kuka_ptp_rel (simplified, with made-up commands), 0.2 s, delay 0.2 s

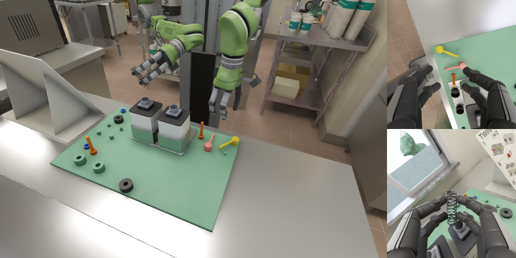R joints -53 -53 71 76 78 102 -6, 444 -105 1071, 83 -46 -32, -56 -67 -49, 15, tips 18 -15 146, 18 16 146, -18 16 146, -18 -15 146. L joints -4 -36 85 57 130 134 -68, 436 177 994, 0 0 -100, 93 -38 0, 59, tips 18 29 147, 18 -46 152, -18 -30 147, -18 30 146. Torso joints 832. Base. Camera 978 198 1353, -75 -17 -64, -25 97 4

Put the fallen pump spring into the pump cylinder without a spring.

R: PTP_REL {A1 -0.96, A2 2.28, A3 -1.41, A4 -4.20, A5 -5.11, A6 0.45, A7 -2.96}
R: GRIP(0.8)
L: GRIP(58.9)
